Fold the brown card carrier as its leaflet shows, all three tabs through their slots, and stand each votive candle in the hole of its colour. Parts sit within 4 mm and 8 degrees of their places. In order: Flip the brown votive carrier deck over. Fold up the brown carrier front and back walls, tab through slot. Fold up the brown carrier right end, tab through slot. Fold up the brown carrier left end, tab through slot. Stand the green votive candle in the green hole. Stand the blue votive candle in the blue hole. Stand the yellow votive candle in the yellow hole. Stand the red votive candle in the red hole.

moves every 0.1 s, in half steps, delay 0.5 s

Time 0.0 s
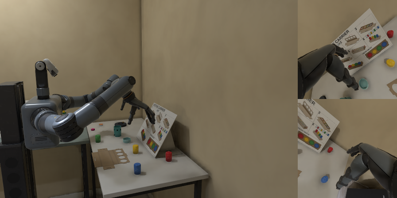C510 R490580537501600500596499528096t517487622i529606624m506607625r482607621e425563458 L467587640499600500404499472096t517513622i529394623m506393625r482393621e379581682

hold
R500496500 L500496500
R500488500e500488500 L500488500e500488500
R500476500e500474500 L500476500e500476500
R498464499e500464500 L498464499e500464500
R498454499e500458500 L498454499e500458500
R500446500e502454501 L500446500e503452499
R500448500e503454502 L500448500e503452499
R499452502e502456501 L500452500e500454500
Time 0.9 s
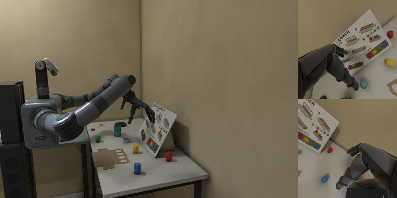C510 R490577537501600500596499528096t517487622i529606624m506607625r482607621e425561458 L467584640499600500404499472096t517513622i529394623m506393625r482393621e379578682

R500456500e500454500 L500456500e500456500
R500456500e498454499 L500458500e500456500
R500456500e500458500 L500458500e500458500
R500458500e500460500 L499456502e500458500
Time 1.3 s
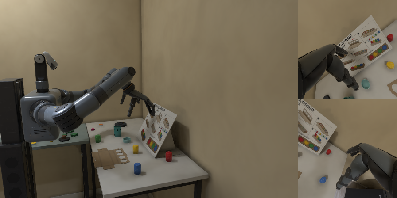C510 R490567537501600500596499528096t517487622i529606624m506607625r482607621e426551458 L467573640499600500404499472096t517513622i529394623m506393625r482393621e380569682

R500462500e498460499 L500460500e500460500
R500464500e498462499 L500464500e500462500
R498466499e500464500 L500466500e500466500
R500464500e500464500 L500464500e500464500
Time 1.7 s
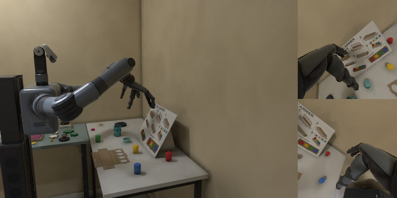C510 R490557537501600500596499528096t517487622i529606624m506607625r482607621e426542458 L467564640499600500404499472096t517513622i529394623m506393625r482393621e380559682

R500462500e500464500 L498464499e500464500
R500464500e500464500 L498464499e500464500
R500466500e500464500 L500464500e500464500
R500466500e500464500 L500464500e500464500
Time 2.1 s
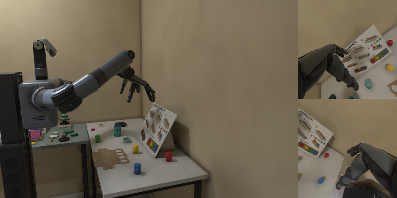C510 R490549537501600500596499528096t517487622i529606624m506607625r482607621e425533458 L467556640499600500404499472096t517513622i529394623m506393625r482393621e380551682

R498466499e500464500 L499466502e497464501
R498470499e498462496 L499470502e494464501
R500480500e497472498 L500482500e494476501
hold
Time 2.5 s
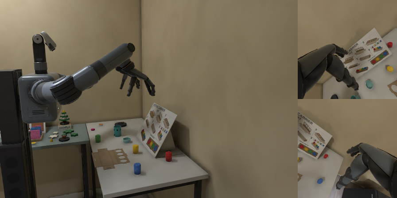C510 R490541537501600500596499528096t517487622i529606624m506607625r482607621e425526458 L467548639499600500404499472096t517513622i529394623m506393625r482393621e380543682

L500500500
hold
hold
hold
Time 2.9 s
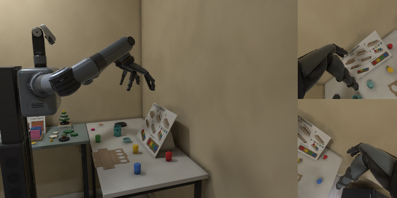C510 R490535537501600500596499528096t517487622i529606623m506607625r482607621e425518458 L467542640499600500404499472096t517513622i529394623m506393625r482393621e379536682

R497498501 B498500502
B488500509
B472500520
B460499529
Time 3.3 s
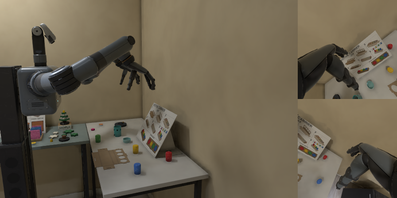C510 R490535537501600500596499528096t517487622i529606623m506607625r482607621e425518458 L467542640499600500404499472096t517513622i529394623m506393625r482393621e379536682

R481490500 L479490499 B457499532
B463499527
R498498499 B477500515
L519508500
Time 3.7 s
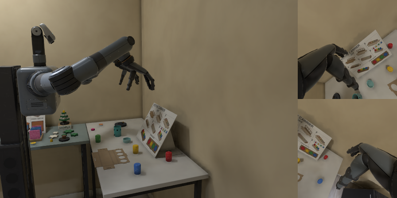C510 R488536540500600500595500530096t517487622i529606623m506607625r482607621e422518458 L462543641498600500405498470096t517513622i529394623m506393625r482393621e371536681

R526514500
hold
hold
R484490499
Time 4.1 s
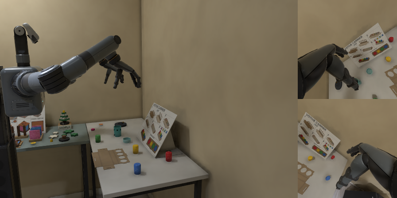C510 R469533546502600501593498538096t517487622i529606623m506607625r482607621e416518460 L435540645500600500407501463096t517513622i529394623m506393625r482393621e346536679

hold
hold
hold
hold
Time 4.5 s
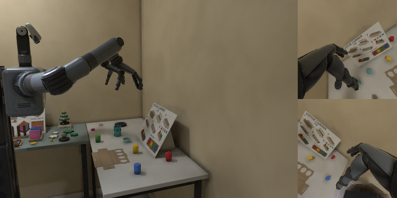C510 R474536546500600500593500537096t517487622i529606623m506607625r482607621e415518460 L440543645498600500407499463096t517513622i529394623m506393625r482393621e348536679

R496500502502500501500
R486500510507500504500
R478504519513500509500
R474510529520502513500e494502494
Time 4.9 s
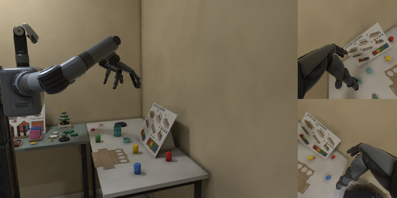C510 R472535546501600501593499537096t517487622i529606623m506607625r482607621e415518460 L439542645499600500407499463096t517513622i529394623m506393625r482393621e347536679

R468514539528504520500e493498493
R460510548535506527500e494504494
R447506554539508535500e496510495
R439500558544510542500e492508490
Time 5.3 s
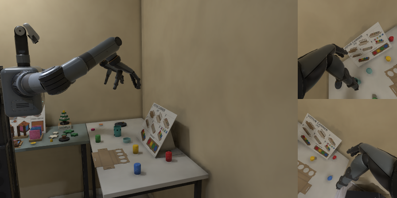C510 R470536548497600506593500537096t517487622i529606623m506607625r482607621e415519460 L438542645499600500407499463096t517513622i529394623m506393625r482393621e347536679

R435492561550514551500e490510489
R436482559554520561500e489514488
R442470558556526572500e487510487
R450460551557532582500e485512486
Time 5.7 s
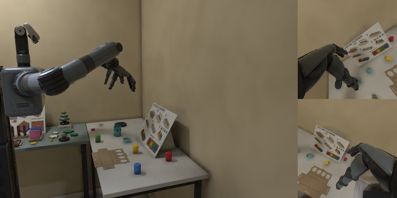C510 R461538559479593529593510534096t517487622i529606623m506607625r482607621e414520458 L439542645499600500407499463096t517513622i529394623m506393625r482393621e347536679

R465450544556538591500e484512485
R485444535554542601500e484510485
R511446524550546611500e486510489
R539446513551550616500e486514489
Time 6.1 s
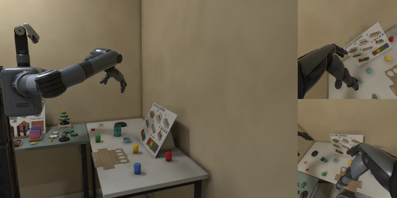C510 R446533573452559565587537531096t517487622i529606623m506607625r482607621e412522456 L439542645499600500407499463096t517513622i529394623m506393625r482393621e347536679

R564438508559552616500e494526491
R587444498563556617500e499532497
R603470483561558620500e500536500
R609512468553556624500
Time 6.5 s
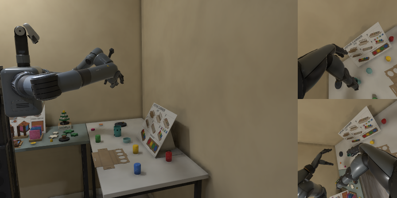C510 R443519581458492590553579532096t517487622i529606623m506607625r482607621e409524453 L439542645499600500407499463096t517513622i529394623m506393625r482393621e347536679

R604554457548556626500
R589592450542556627500
R567624448536554625500e494536501
R537646450529552621500e493540500
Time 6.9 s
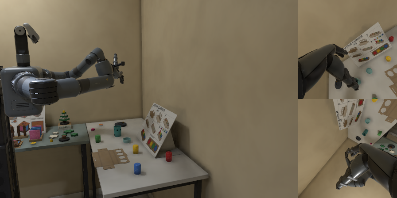C510 R462507580526443578496580560096t517487622i529606623m506607625r482607621e408530452 L439542645499600500407499463096t517513622i529394623m506393625r482393621e347536679

R505660456523550617500e493534500
R477660459515548610500e493528500
R451652461508544602500e493526503
R430638465502540594500e493524503
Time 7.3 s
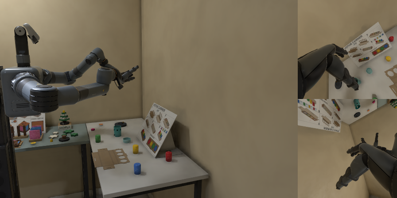C510 R484526569590482539469537588096t517487622i529606623m506607625r482607621e407537452 L439542645499600500407499463096t517513622i529394623m506393625r482393621e347536679

R418618469496536583500e493520500
R414598471493532574500e494516501
R416580475491528566500e494516501
R423562479489522555500e497512501
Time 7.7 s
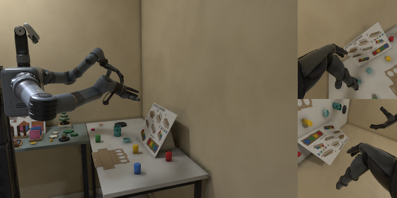C510 R480563559584554508487504599096t517487622i529606623m506607625r482607621e405544452 L439542645499600500407499463096t517513622i529394623m506393625r482393621e347536679

R434546481489516543500e498512503
R446534484493512533500e496510502
R460522489494508525500e497508501
R475510494496506514500
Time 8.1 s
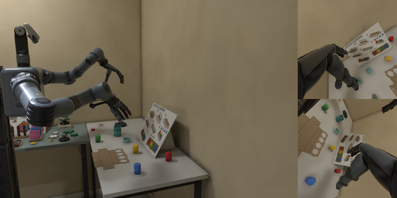C510 R461586552542590490509507599096t517487622i529606623m506607625r482607621e403548452 L439542645499600500407499463096t517513622i529394623m506393625r482393621e347536679

hold
R500500500499500502500
hold
R500500500
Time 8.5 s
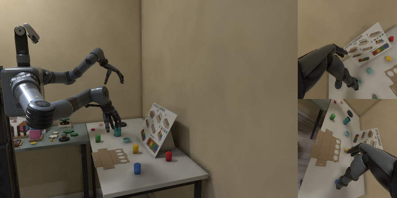C510 R448595548516597481516516597096t517487622i529606623m506607625r482607621e402550452 L439542645499600500407499463096t517513622i529394623m506393625r482393621e347536679

hold
Lt514491503i501494498m500498500
Lt545465499i502485493m500487497r499494498
Lt559435482i503471481m500473492r498484493
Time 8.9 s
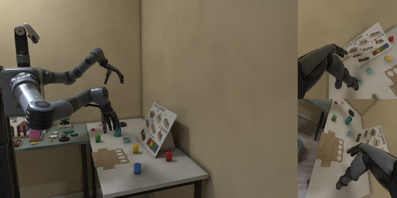C510 R447595548513597480516518597096t517487622i529606623m506607625r482607621e403550452 L439542645499600500407499463096t517513622i529394623m506393625r482393621e347536679

Lt542414462i503471478m500463483r497470483
Lt503417454i503476478m500469481
Lt482446468i501488488m500486489
Lt482476487m500494493r499493494
Lt490495500i500501500m500504504r500497497
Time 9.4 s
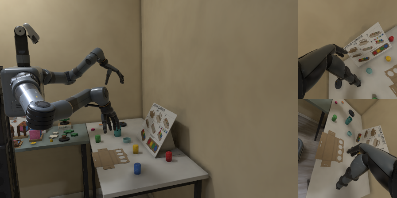C510 R447595548513597480516518597096t517487622i529606623m506607625r482607621e403550452 L439542645499600500407499463092t548494624i530385620m506385623r482390620e347536679

Lt493506509i499507507m500539521r502519512
Lt487513515i498515513m500591509r507574515
Lt478517515i497524516m500601463r509599478
Lt477513510i498515509m500566443r506576445
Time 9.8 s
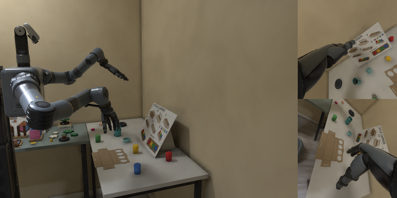C510 R447595548513597480516518597096t517487622i529606623m506607625r482607621e403550452 L439542645499600500407499463031t568403576i533360600m506351605r479362604e347536679

Lt484509504i499510505
Lt493508499i499506502
Lt496509496i500503501m500500493r500500493
Lt498509494m500499495r500499495
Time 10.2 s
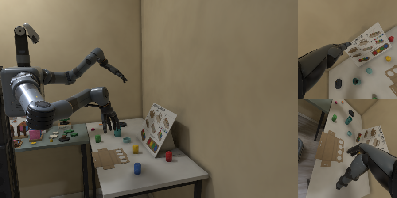C510 R447595548513597480516518597096t517487622i529606623m506607625r482607621e403550452 L439542645499600500407499463000t557411589i531373612m506419624r483409621e347536679

Rt514509503i501506498m500502500 Lt498508496i500497499
Rt545535499i502515493m500513497r499506498 Li500496498
Rt559565482i503529481m500525494r498517493
Rt542586462i503529478m500534485r497530483 Lt499500500
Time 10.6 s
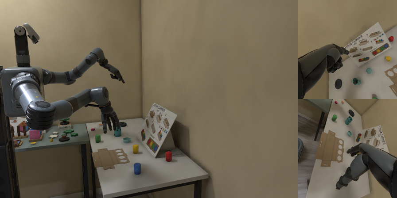C510 R447595548513597480516518597096t517487622i529606623m506607625r482607621e403550452 L439542645499600500407499463000t539413601i529391622m506460569r487463563e347536679

Rt503583454i503524478m500527484 Li500498498
Rt482554468i501512488m500514490r498514489
Rt482524487m500507493r499506494
Rt492504500i500499500m500497503r500502498 Li500497498
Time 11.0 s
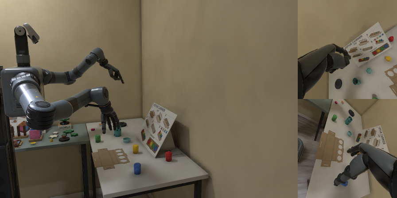C510 R447595548513597480516518597092t548506624i530615620m506615623r482610620e403550452 L439542645499600500407499463000t536423595i529391622m506459565r487462559e347536679

Rt493495509i499493507m500459519r502484511
Rt488488515i498485513m500408504r507430516
Rt478484515i497476516m500402459r509402482
Rt476486510i498481511m500438440r506421448
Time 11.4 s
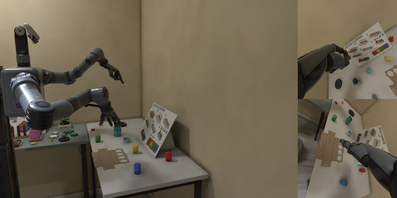C510 R447595548513597480516518597030t568597576i533640600m506647608r479638604e403550452 L439542645499600500407499463000t535423595i529393623m506459565r487462559e347536679

Rt483491504i499489505r502466447
Rt493492499i499492503
Rt496492496m500501495r500500492
R498504499t498491493i500501499r500501494 L499504497500502500500
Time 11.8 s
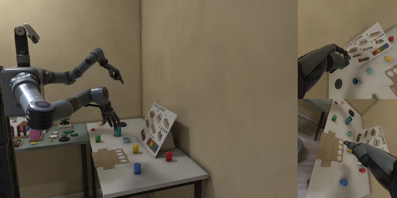C510 R447595548513597480516518597000t558589589i531627612m506578622r483593621e403550452 L439542645499600500407499463000t535423595i529393623m506459565r487462559e347536679

R480536490i501506497 L493534481499512502500
R461572480t499497499i501507497 L485570464498522503500
R450590475t498499500 L478588453498528503500
R448592474 L477590450498530503500
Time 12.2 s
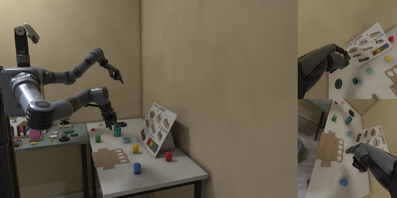C510 R447595548513597480516518597000t539587601i529607623m506540566r487537564e403550452 L439542645499600500407499463000t535423595i529393623m506459565r487462559e347536679

R451590476i500503498 L480592449498530503500
R453588477t500501500i500503498 L482592450498530503500
R455584478500498500500i500503498 L483592453497530505500
R458576480i500503498 L483592453495530504500
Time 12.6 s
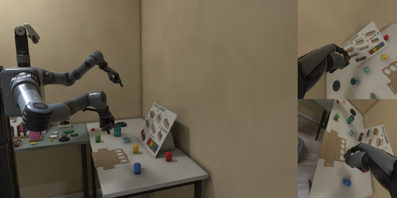C510 R441605545513597480516518597000t537577595i529607623m506541565r487538559e396552449 L437552640497600499404497474000t535423595i529393623m506459565r487462559e343542679

R474548485i500503498 L481592452496530502500
R489518495i500504497 L481590452498528503500
R500502500i500504497 L481588452498528503500
Ri500504497 L483588453498528503500e493526488
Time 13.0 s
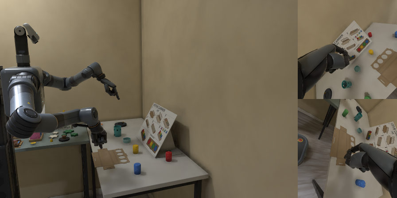C510 R431625540513597480516518597000t535577595i529607623m506541565r487538559e386557446 L432571629495600499400495496000t535423595i529393623m506459565r487462559e338551678

Ri500504497 L484586454498528503500
Ri500504497 L483584456498528503500
Ri500504497 L482580458496526502500
Ri500504497 L484578459496524502500
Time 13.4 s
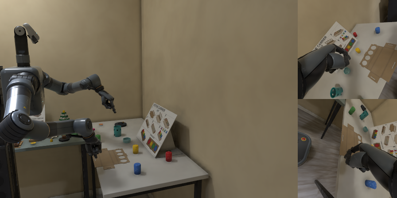C510 R426633537513597480515518597000t535577595i529606623m506541565r487538559e383559445 L428591619491600499402492518000t535423595i529393623m506459565r487462559e335559675

Ri500504497 L484578459498524503500
Ri500504497 L484576459498526503500
Ri500504497 L485576460496526502500
Ri500504497 L484572461496522502500
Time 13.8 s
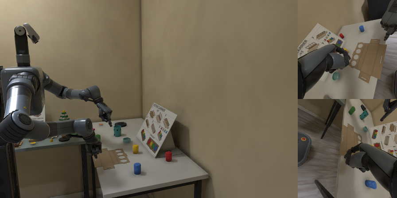C510 R427633537513597480515518597000t535577595i529606623m506541565r487538559e383559445 L424609609488599499408489538000t535423595i529393623m506459565r487462559e335565672

Ri500504497 L488546474499514502500
Ri500503497 L497516491500506500500
hold
Ri500498500
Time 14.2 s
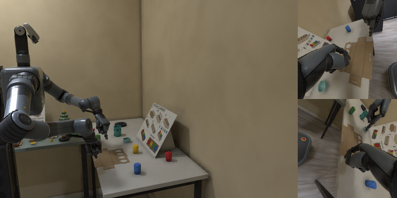C510 R427633537513597480515518597000t535577595i529607623m506541565r487538559e383559445 L421626600486599500417488555000t535423595i529393623m506459565r487462559e337571668

Ri500502499
hold
R497502501 L499502497
R484516514 L506520483500506504500
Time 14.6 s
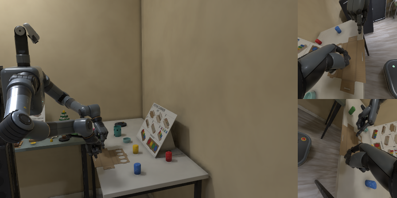C510 R427633537513597480515518597000t535577595i529608622m506541565r487538559e383559445 L419634595485599500423488563000t535423595i529393623m506459565r487462559e338573666

R468530527 L515540465497514508500
R458538535 L521548456496516509500
R457540534 L519548460497514508500
R464542529500498500500 L513544473500510504500
